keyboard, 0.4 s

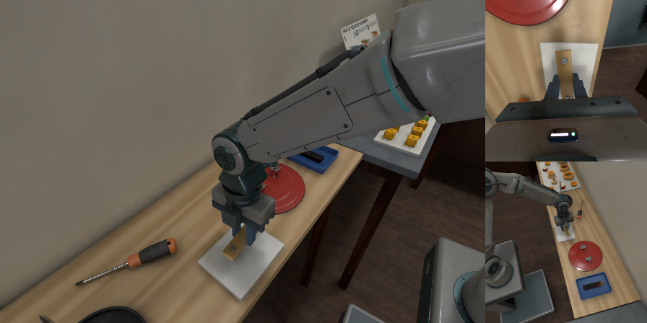R -8 450 314, 0 100 0, 83 0 -56, 25. Base. Camera 507, -1 63 78, 100 2 0

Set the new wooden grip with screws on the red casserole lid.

> d31 r23 w96 x25
